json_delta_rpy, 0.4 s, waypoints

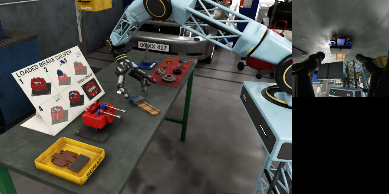R 635 -338 61, -44 39 -81, -67 -74 1, 87, tips 0 -56 176, 30 124 157, 0 54 178, -30 125 157. Base. Camera 468 720 620, 9 -87 -48, -99 -11 2

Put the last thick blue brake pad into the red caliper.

{"arm": {"position": {"x": 0.2, "y": 1.1, "z": -38.2}, "rotation": {"roll": 0.1, "pitch": -0.1, "yaw": -0.4}, "grip": 0.58, "thumb": {"thumb_x": 0.0, "thumb_y": -0.4, "thumb_z": 0.0}, "middle": {"middle_x": 0.0, "middle_y": 0.3, "middle_z": 0.0}, "ring": {"ring_x": 0.0, "ring_y": -0.1, "ring_z": 0.1}}, "base": {"forward": -0.1, "left": 0.0, "turn_left": 0.0}}
